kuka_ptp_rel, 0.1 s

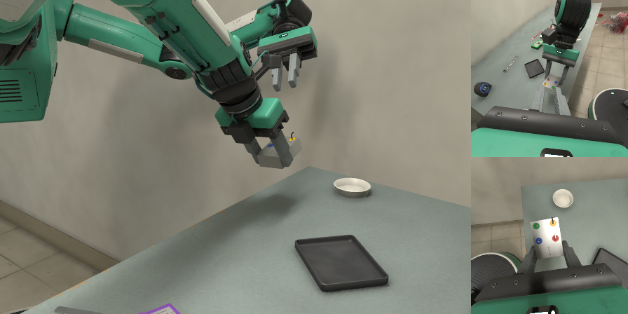R joints -36 115 15 130 -116 33 33, 512 -335 104, 49 20 -85, 58 -80 14, 50. L joints 69 -3 -56 70 -80 76 -72, 569 -239 217, -34 -76 -55, -78 56 -29, 20. Torso joints 581. Camera 209 -1146 408, 26 91 -33, 96 -28 0

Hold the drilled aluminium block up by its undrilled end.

R: PTP_REL {A1 1.65, A2 -0.96, A3 -1.31, A4 0.35, A5 -1.04, A6 -1.14, A7 -3.39}
R: GRIP(39.7)
L: PTP_REL {A1 0.08, A2 -0.97, A3 -0.46, A4 -1.20, A5 -0.14, A6 0.20, A7 -1.28}
